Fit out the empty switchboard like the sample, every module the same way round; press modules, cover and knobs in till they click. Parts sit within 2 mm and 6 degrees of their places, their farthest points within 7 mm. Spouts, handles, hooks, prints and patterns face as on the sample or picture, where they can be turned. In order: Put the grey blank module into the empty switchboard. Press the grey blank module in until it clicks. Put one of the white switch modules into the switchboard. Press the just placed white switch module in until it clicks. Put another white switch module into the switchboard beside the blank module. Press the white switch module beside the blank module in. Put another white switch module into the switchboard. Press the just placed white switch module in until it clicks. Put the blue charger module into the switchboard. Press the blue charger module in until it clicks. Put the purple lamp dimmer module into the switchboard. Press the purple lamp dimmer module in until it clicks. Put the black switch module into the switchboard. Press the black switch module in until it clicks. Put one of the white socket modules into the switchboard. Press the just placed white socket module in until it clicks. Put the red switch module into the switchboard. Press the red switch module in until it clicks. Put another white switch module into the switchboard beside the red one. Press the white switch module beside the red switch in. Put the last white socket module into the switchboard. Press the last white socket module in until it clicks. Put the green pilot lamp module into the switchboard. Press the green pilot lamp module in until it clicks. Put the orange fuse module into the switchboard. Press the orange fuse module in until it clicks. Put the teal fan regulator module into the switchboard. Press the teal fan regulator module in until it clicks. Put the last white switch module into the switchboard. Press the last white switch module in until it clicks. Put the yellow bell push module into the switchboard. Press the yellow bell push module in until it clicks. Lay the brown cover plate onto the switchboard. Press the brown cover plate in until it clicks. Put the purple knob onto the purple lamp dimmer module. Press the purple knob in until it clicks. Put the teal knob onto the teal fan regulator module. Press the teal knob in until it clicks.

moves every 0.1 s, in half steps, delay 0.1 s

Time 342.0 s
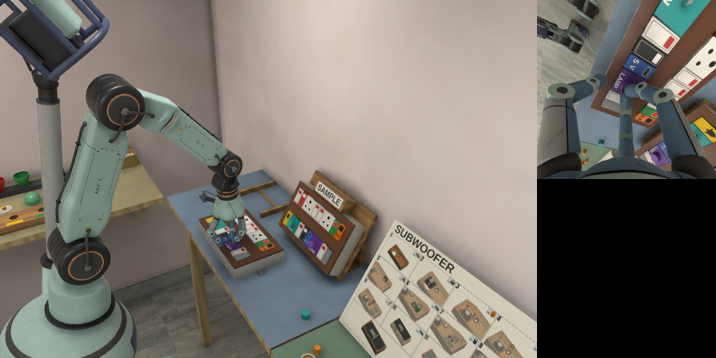C531 R468718525501600501588498548020t500460647i507504644m494504644e415596487

R500478500
Ri498495499m500497499
Ri495492497
hold
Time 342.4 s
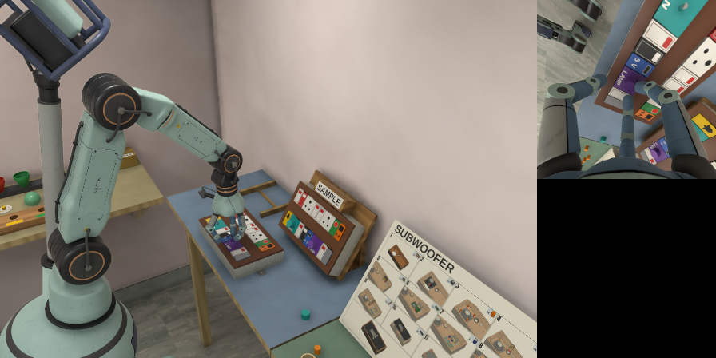C531 R467715525501600500588500548032t500460647i514511649m488509649e414595486

R502498499
R513492489
R528486472
R550488448
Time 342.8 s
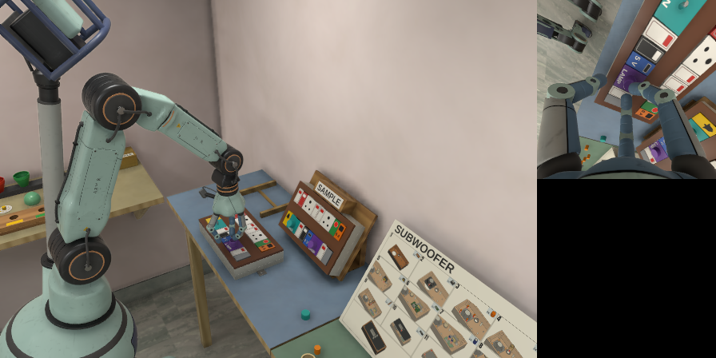C531 R468714524500600500588500548027t500460647i510506647m489506647e414595486

R569492430
R580498419
R584500413
R587500411
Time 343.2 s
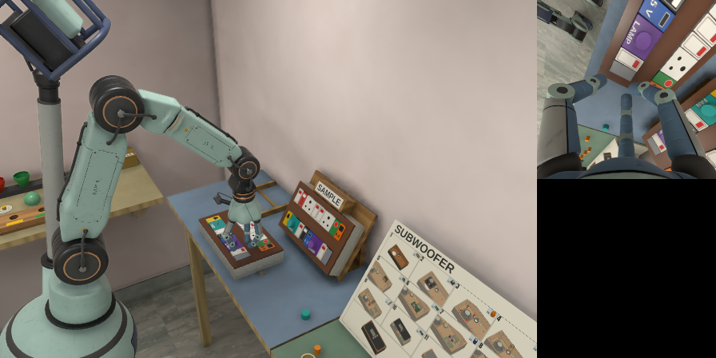C531 R484712508500600500588500548027t500460647i510506647m490506647e420597483

R587500410
R587500411
R587502411
R587506411
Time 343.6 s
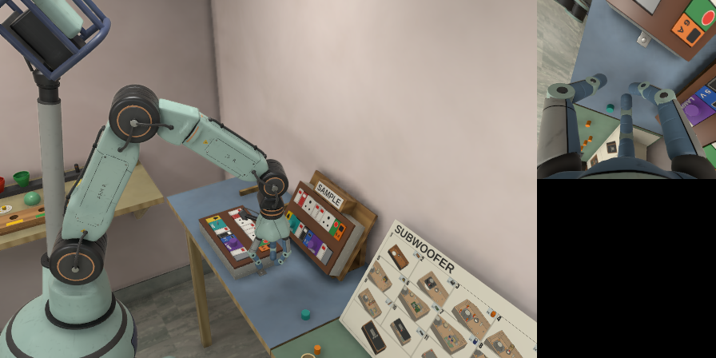C531 R500712491500600500588500548027t500460647i510506647m490506647e428601480

R583516415500500500500
R570542427
R552566447
R531566470
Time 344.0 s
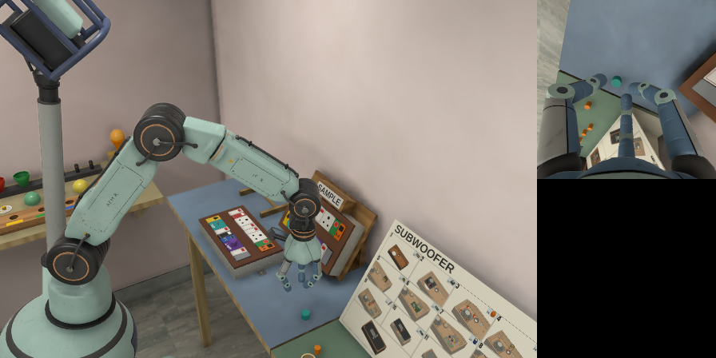C531 R517716473499600501588500548027t500460647i510506647m490506647e442610475

R511550489
R501528497
hold
hold
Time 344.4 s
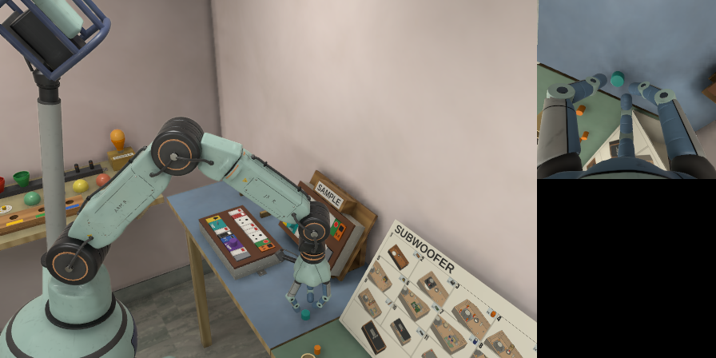C531 R521727469499600500588500548026t500460647i510506647m490506647e449616473

hold
R499512498
R499526496497500499500
R497530497
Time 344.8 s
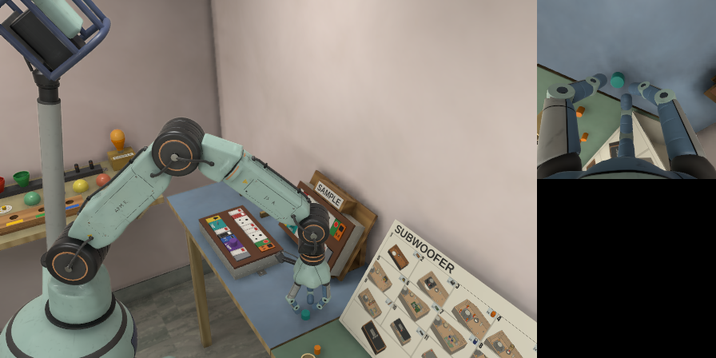C531 R521729468500600500588500548026t500460647i510506647m490506647e450616473

R497526499
R497514499
hold
R500500500
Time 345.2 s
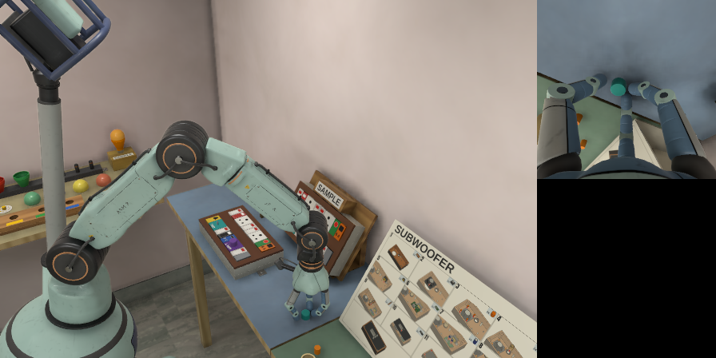C531 R521734468500600499588500548026t500460647i510506647m490506647e451618473

hold
Rt500510500i498499500m502499500
Rt500513500
Ri499499500
hold
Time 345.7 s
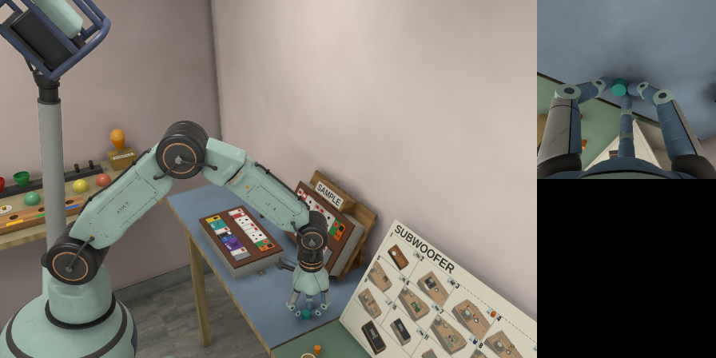C531 R521734468500600499588500548018t500470647i509506647m491505647e451618473

Rt500505499m501499499
Rt500507499i500499500m501498498
Rt500508498i499498499m502497497
Rt500509497i499497499m502496497
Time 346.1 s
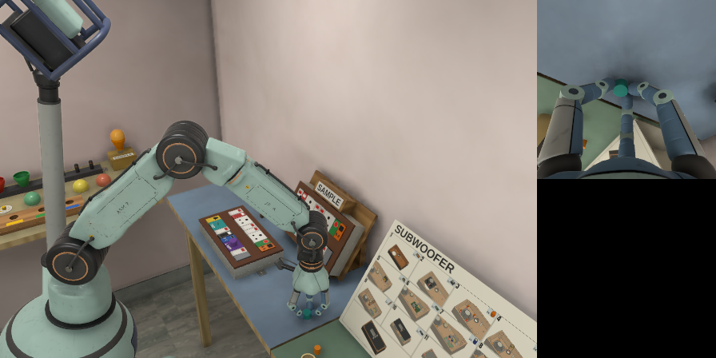C531 R521734468500600499588500548017t500473647i509506647m491506647e451618473

Ri498496498m502494497
Rt500508496i497495498m502493498
hold
hold
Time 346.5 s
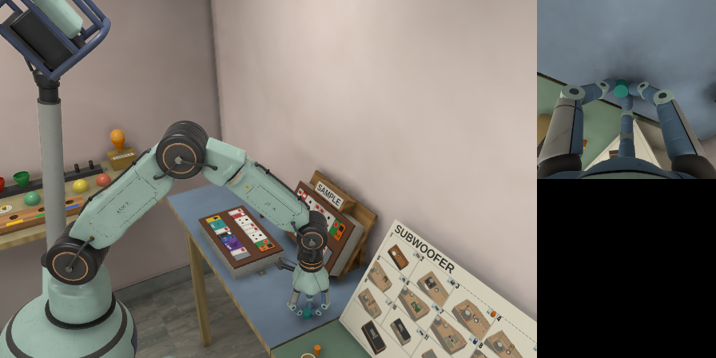C531 R521734468500600499588500548016t500474646i509506647m491506646e451618473

hold
R500478500
R499452503
R493422509
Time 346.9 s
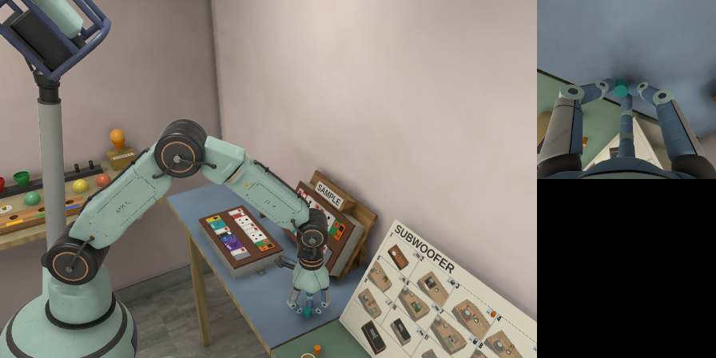C531 R521729468500600499588500548016t500474646i509506647m491506646e449616473

R484404519
R467406541
R451422565
R436454583
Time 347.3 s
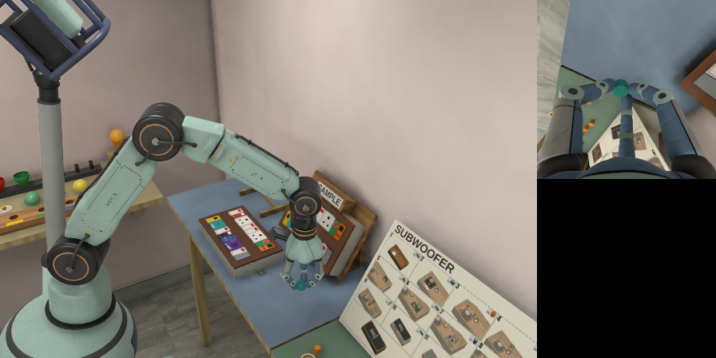C531 R514709477501600499588500548016t500474646i509506647m491506646e436605476

R428482595
R426496601
R425500599
R423502599
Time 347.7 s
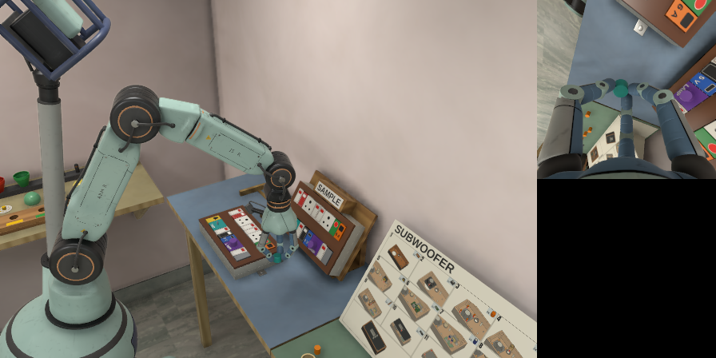C531 R501707495501600499588500548016t500474646i509506647m491506646e427600481

R424500601
R426500601
R425502599
R425502599
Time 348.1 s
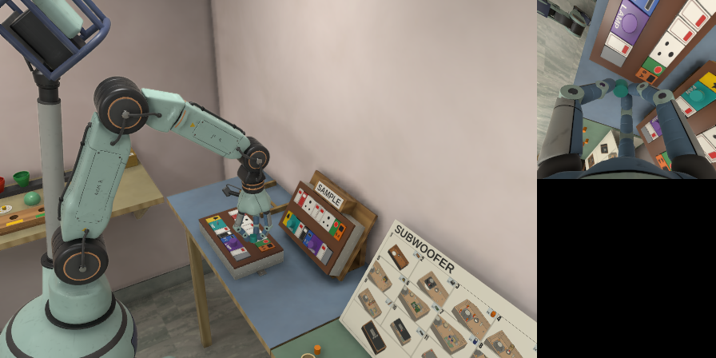C531 R484707517501600498588500548016t500474646i509506647m491506646e419597485

R426500601
R426500601
R427504598
R430518595
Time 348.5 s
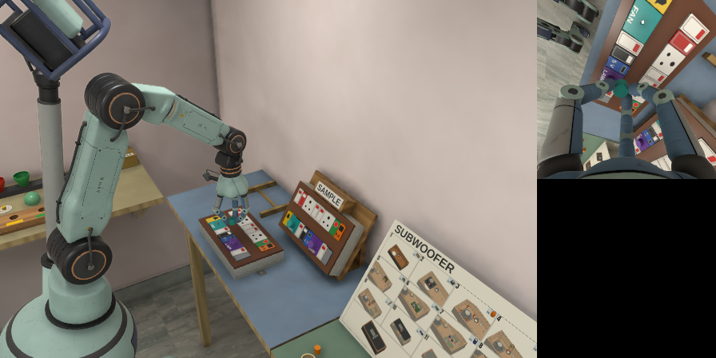C531 R468707539501600499588500548016t500474646i509506647m491506646e415596489

R440534582
R462544552
R484544524
R496528506
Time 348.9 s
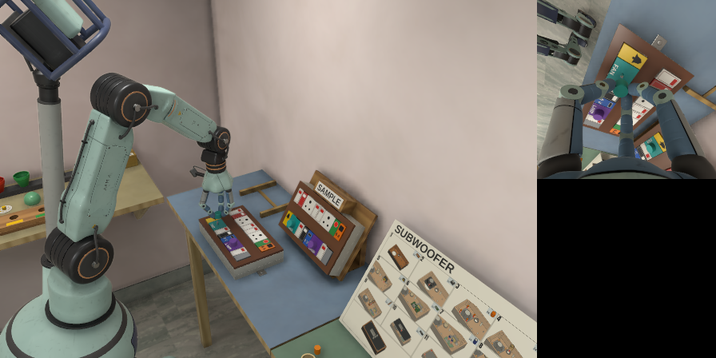C531 R457715553501600499588500548016t500474646i509506647m491506646e416599498

hold
hold
hold
R500500500502500499500
R496502501503500497500
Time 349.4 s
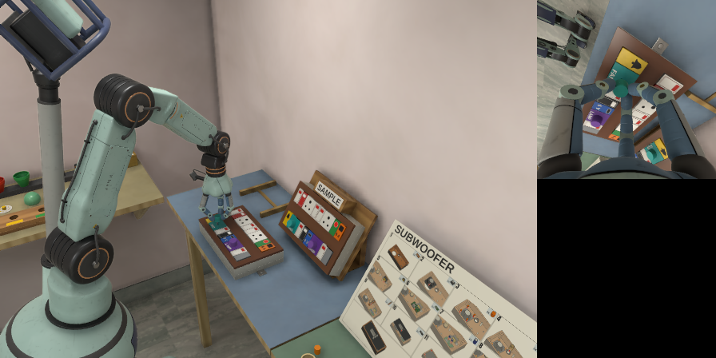C531 R457716553500600499588500548016t500474646i509506647m491506646e417599498

R496504501502500495500
R497506499
R500506500
R500506500
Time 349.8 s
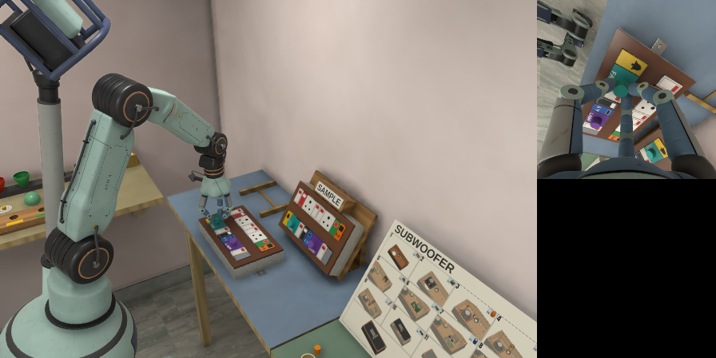C531 R456717553503600501587497548016t500474646i509506647m491506646e416599498

R500508500
R500508500
R502506499
hold
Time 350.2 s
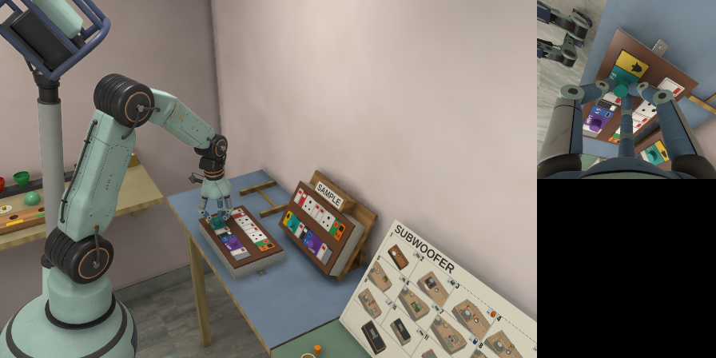C531 R456719554503600501588497548016t500474646i509506647m491506646e416600498

hold
hold
Rt500481499i503500499m498500500
Rt500479498i504501499
